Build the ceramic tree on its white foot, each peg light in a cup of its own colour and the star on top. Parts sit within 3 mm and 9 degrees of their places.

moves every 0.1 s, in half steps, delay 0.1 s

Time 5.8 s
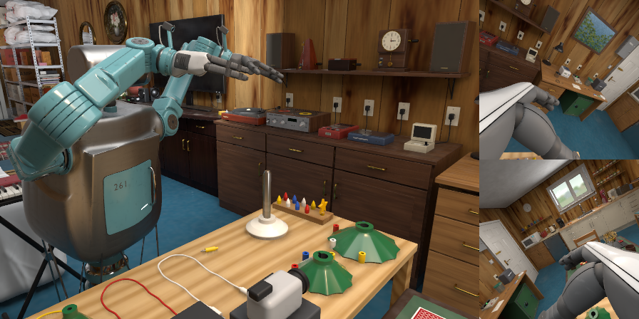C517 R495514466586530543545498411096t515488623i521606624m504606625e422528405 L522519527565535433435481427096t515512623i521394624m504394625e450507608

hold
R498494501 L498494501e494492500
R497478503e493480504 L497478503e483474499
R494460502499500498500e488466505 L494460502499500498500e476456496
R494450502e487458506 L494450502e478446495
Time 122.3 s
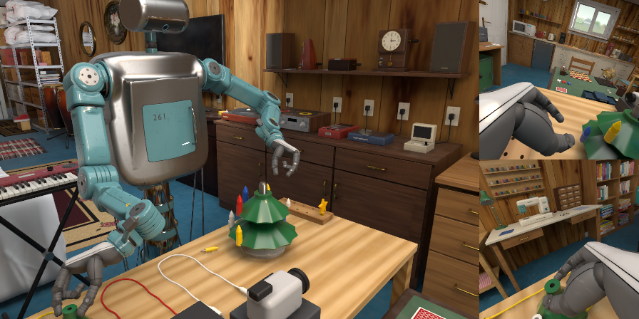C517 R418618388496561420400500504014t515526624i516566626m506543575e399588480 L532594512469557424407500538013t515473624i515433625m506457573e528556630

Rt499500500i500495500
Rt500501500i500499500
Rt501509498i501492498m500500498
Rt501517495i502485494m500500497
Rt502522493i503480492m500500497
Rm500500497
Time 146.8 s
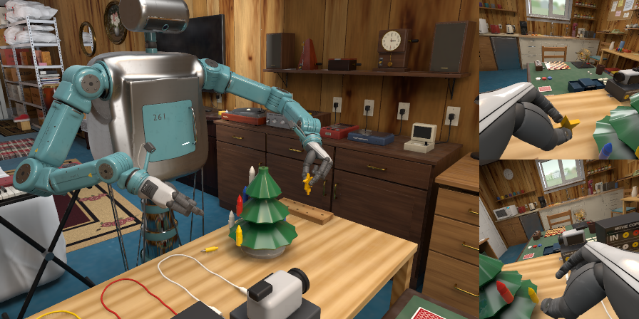C517 R470594449575557534541500409025t515519624i515575626m506544574e357584480 L549594496453572449427500568000t515464624i516445625m507456565e538550608

L436428446m500499499
L436428448501502502500
L436426448
L435428447
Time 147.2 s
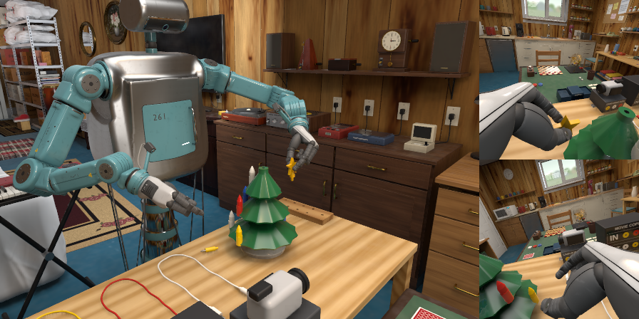C517 R470594449575557534541500409025t515519624i515575626m506544574e357584480 L535578485451571449428500569000t515464624i516445625m507455563e539547600

L435428447
L436430448500502500500e499478436
L441444452e497478440
L449464459
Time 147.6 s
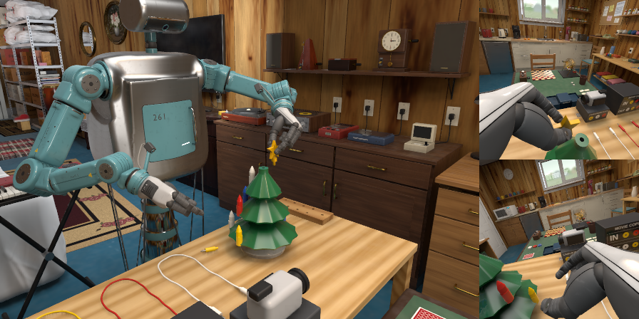C517 R470594449575557534541500409025t515519624i515575626m506544574e357584480 L522565475451571450428500569000t515464624i516445625m507455563e539544587

L469494476
L488516491
L499518498
hold
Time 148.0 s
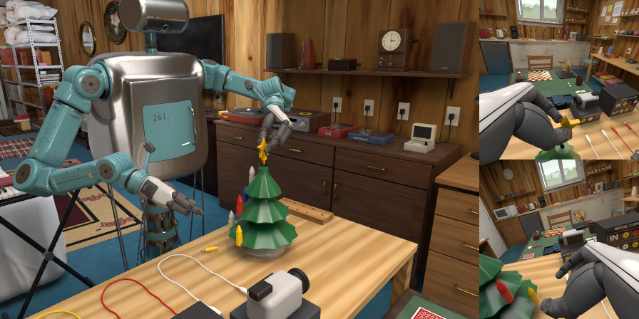C517 R470594449575557534541500409025t515519624i515575626m506544574e357584480 L515563469451571450428499570000t515464624i516445625m507455563e537543580

hold
hold
hold
L501502502501504502500
L500506500502508503500
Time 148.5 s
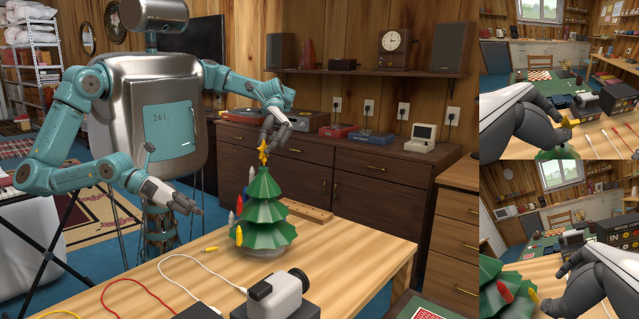C517 R470594449575557534541500409025t515519624i515575626m506544574e357584480 L515563469451571450429499570000t515464624i516445625m507455563e537544580

L500506500504508505500
L500506500502506503500
L500508500
L500512500
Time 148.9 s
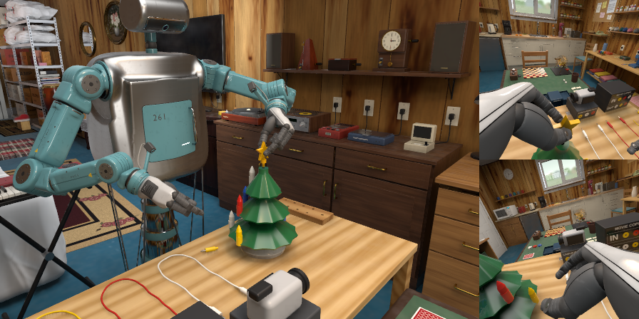C517 R470594449575557534541500409025t515519624i515575626m506544574e357584480 L515564469446571454432496573000t515464624i516445625m507455563e537544580

L500512500
L500510500
L500510500
L500510500
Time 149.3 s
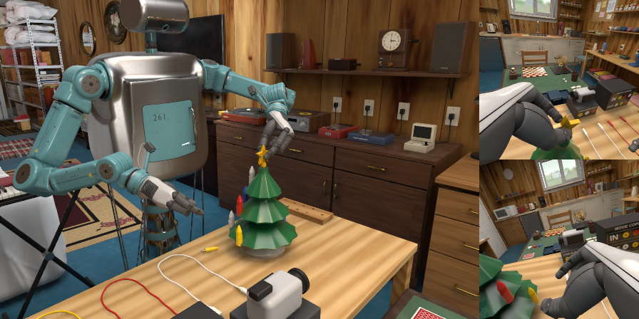C517 R470594449575557534541500409025t515519624i515575626m506544574e357584480 L515567469447571454432496573000t515464624i516445625m507455563e537545580

hold
Lt502493498i501506498
hold
hold
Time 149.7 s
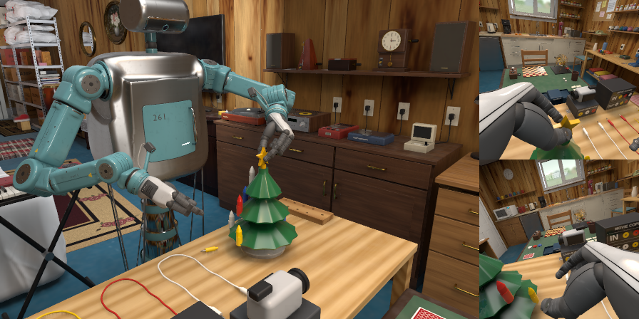C517 R470594449575557534541500409025t515519624i515575626m506544574e357584480 L515568469447571454432496573000t515464624i516445625m507455563e537545580

Lt500496499i500503499
Lt499500500i500501500
Lt500501500i500499500
Lt500502500i500499500
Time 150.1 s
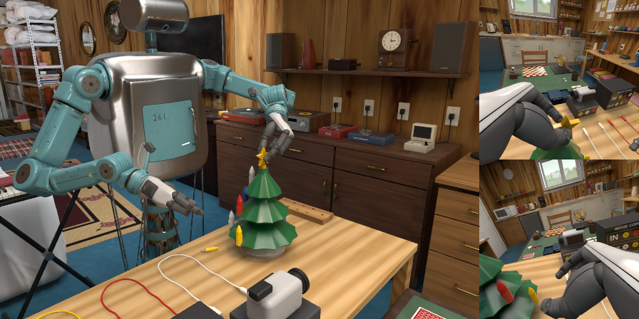C517 R470594449575557534541500409025t515519624i515575626m506544574e357584480 L515568469447571454432496573000t515464624i516444626m507455563e537545580

Lt500502500i500498500
Lt500503500i500497500
Lt500507500i499492500m500500502
Lt500505500m500501507
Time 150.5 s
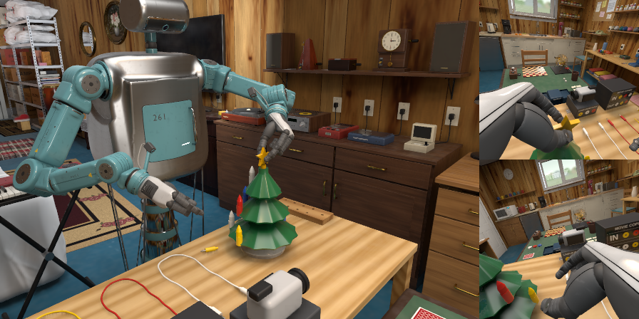C517 R470594449575557534541500409025t515519624i515575626m506544574e357584480 L515568469447571454432496573004t515467624i516442625m507455563e537545580

Lt500504500i499494500m500500505
Lm500500503
Lm500502504
Lm499502504
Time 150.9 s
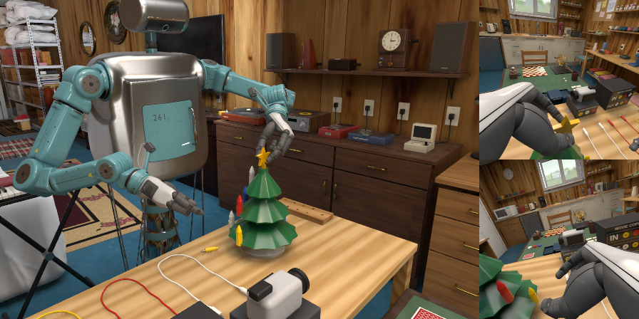C517 R470594449575557534541500409025t515519624i515575626m506544574e357584480 L515568469447571454432496573012t515472624i515435625m507456569e537545580

L504496502m499500505
L512486509m500500502
L523478523500498500500m500499502
L530478540498494501500
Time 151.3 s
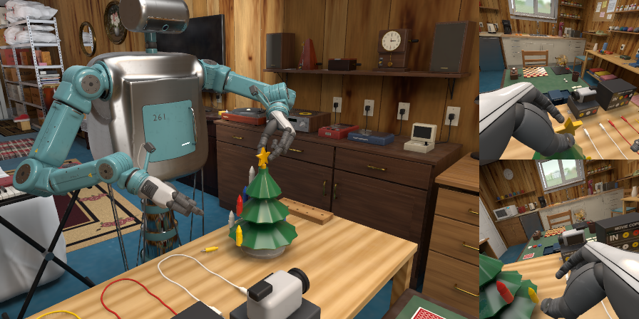C517 R470594449575557534541500409025t515519624i515575626m506544574e357584480 L517566470447571454432496573011t515472624i515434625m506457573e537545581

L534500557497488502500
L528538574492480503500e504520588
L524564582491476504500
L521572587489474506500
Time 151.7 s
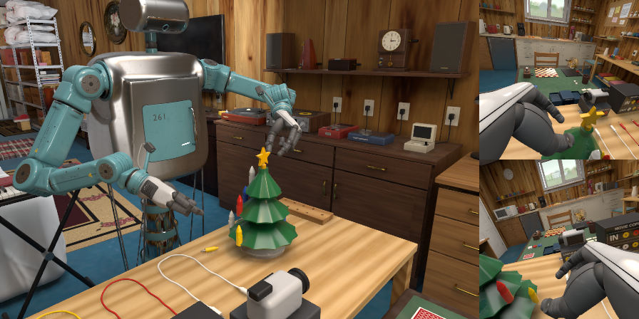C517 R470594449575557534541500409025t515519624i515575626m506544574e357584480 L523569483451568445424498565012t515472624i515434625m506457574e539546595

L522572586489474506500
L521570584490474503500
L520568580490474503500
L520562573491478504500
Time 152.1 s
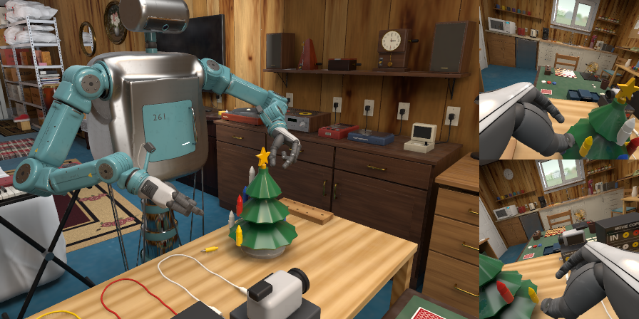C517 R470594449575557534541500409025t515519624i515575626m506544574e357584480 L528582499460563433414500551012t515472624i515434625m506457574e534554617

L516550558492482503500
L510536540496486501500
L505520524498492501500
hold
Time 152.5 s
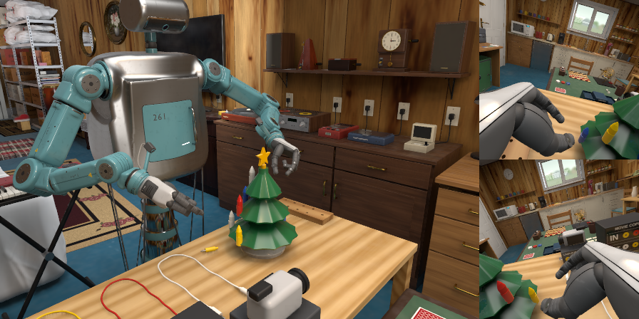C517 R470594449575557534541500409025t515519624i515575626m506544574e357584480 L532593512469558424408500538012t515472624i515434625m506457574e527559630

L501502502
hold
hold
hold
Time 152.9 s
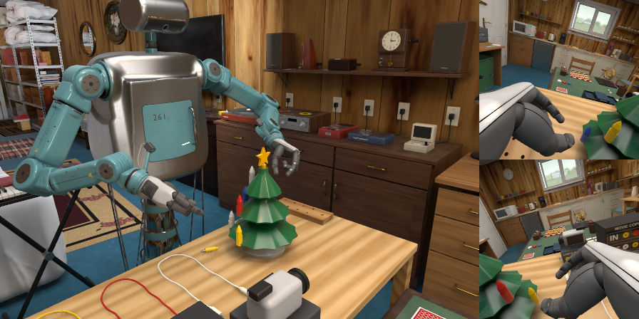C517 R470594449575557534541500409025t515519624i515575626m506544574e357584480 L532594513469557424407500538012t515472624i515434625m506457574e526559631

hold
hold
hold
hold
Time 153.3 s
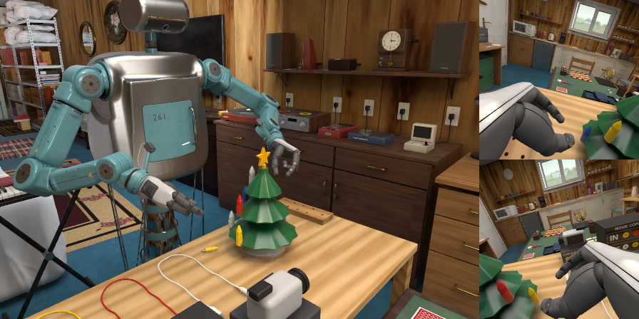C517 R470594449575557534541500409025t515519624i515575626m506544574e357584480 L532594513469557424407500538012t515472624i515434625m506457574e526559631

done
